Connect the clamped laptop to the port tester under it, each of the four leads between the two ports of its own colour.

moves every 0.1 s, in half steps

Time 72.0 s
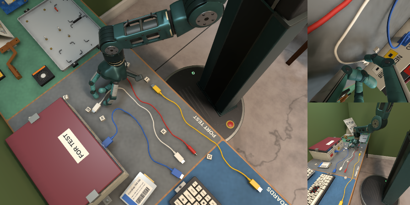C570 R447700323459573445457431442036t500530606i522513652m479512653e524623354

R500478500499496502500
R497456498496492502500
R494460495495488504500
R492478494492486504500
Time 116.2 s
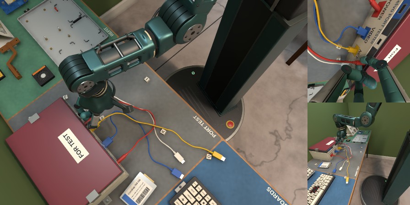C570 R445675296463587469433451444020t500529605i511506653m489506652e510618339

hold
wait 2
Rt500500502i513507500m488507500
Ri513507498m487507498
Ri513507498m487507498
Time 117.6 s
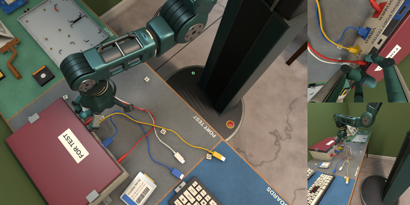C570 R446674297463587468434451443037t500529607i522513653m477513652e512618340

R573472503491464508500
R600484494488444509500
R615502485490434507500
R614514479491430506500
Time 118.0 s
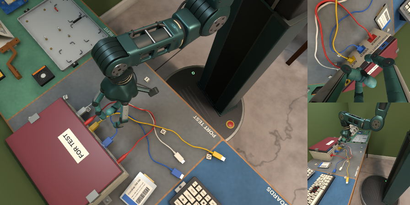C570 R466671295473582450460443428037t500529607i522513653m478513652e528623349

R611522474489428504500
R607526471489428502500
R607528468490430500500
R607528468491430498500
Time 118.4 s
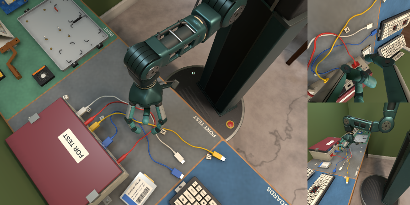C570 R490676289502578437502437422037t500529607i522513653m478513652e538624356

R608528467490428497500
R608528464490428497500
R606530463491428496500
R606534463492430494500
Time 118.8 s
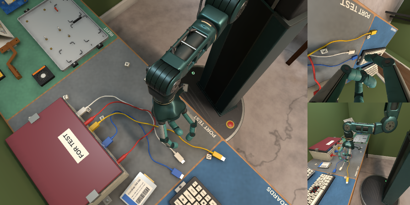C570 R514682282536573442539432438037t500529607i522513653m478513652e539624357

R601536464493434492500
R592538465495440494500
R565534474496458495500
R538530486497476498500
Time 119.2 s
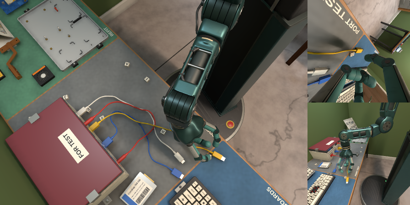C570 R534689275560569460557428461037t500529607i522513653m478513652e536624350

R516518495498490499500
hold
hold
R497500500500500500500
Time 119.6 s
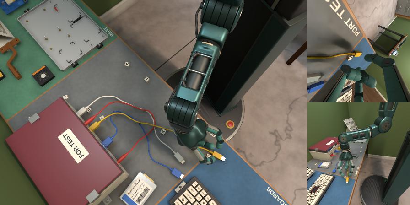C570 R536692275563568463559427465037t500529607i522513653m478513652e536624349

hold
hold
R512512497
R522526494
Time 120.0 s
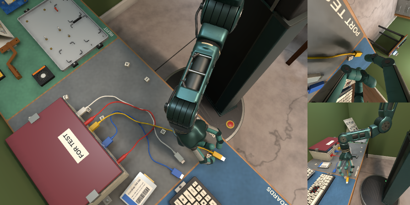C570 R537693274563568463559427465037t500529607i522513653m478513652e536624349

R519534495
R510534497
R503526500
R500518500
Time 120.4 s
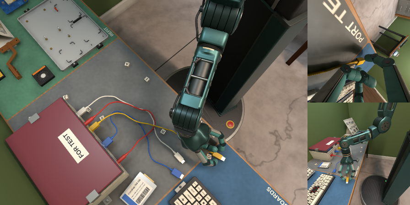C570 R540699274563568463559427465037t500529607i522513653m478513652e535624347

hold
hold
R500500500
hold
Ri491495500m509495500
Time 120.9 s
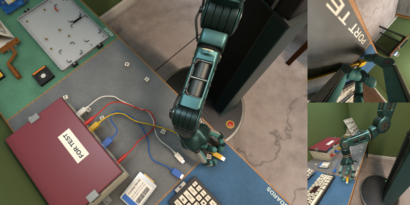C570 R540701274563568463559427465037t500529607i522513653m478513652e535624346

Ri478487491m522487491
Ri477487490m522487490
Ri477487486m523487487
Ri475486482m524486482
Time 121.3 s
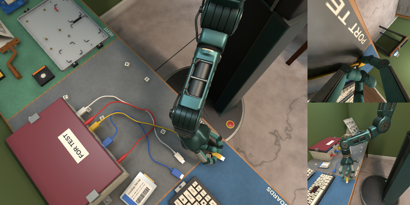C570 R540701273563568463559427465023t500529607i513508651m486508651e535624346

hold
hold
hold
hold
